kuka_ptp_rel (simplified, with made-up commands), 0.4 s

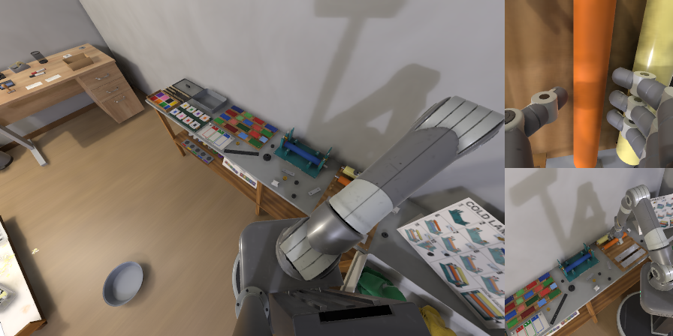R joints 58 49 -3 106 17 17 -41, 361 -489 42, 15 -14 -98, 71 -68 20, 52, tips 0 -39 175, 30 36 178, 0 36 178, -30 36 178. Torso joints 846. Base. Camera 10 150 897, 54 -4 -84, -8 -100 0

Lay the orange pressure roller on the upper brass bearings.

PTP_REL {A1 0.05, A2 0.49, A3 0.10, A4 -0.32, A5 0.07, A6 -0.21, A7 0.04}
GRIP(46.2)
SET_thumb({thumb_x 0.0, thumb_y 4.3, thumb_z -0.1})
SET_index({index_x 0.0, index_y -4.4, index_z -0.1})
SET_middle({middle_x 0.0, middle_y -4.7, middle_z -0.1})
SET_ring({ring_x 0.0, ring_y -4.4, ring_z -0.1})
